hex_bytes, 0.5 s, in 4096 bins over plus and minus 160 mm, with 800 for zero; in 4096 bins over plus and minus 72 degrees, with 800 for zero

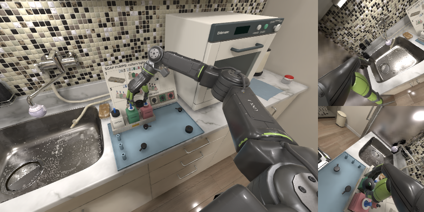R -92 381 466, 0 100 0, -90 0 -44, 32, tips 14 23 124, 24 70 125, 6 71 125, -10 43 56, -22 42 51. L -532 137 19, 0 100 0, 47 0 -88, 96, tips 15 12 123, 21 -106 124, 4 -106 125, -13 -107 122, -28 -104 102. Base. Head -28 41. Camera 1405, 0 66 75, 100 0 0

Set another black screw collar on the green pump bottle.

6409C17C58047FE697D0C8007E280680181480A80081580A8008008008008008007F1804803800800800000800800800800800800800800800800800800800800800800800800800800
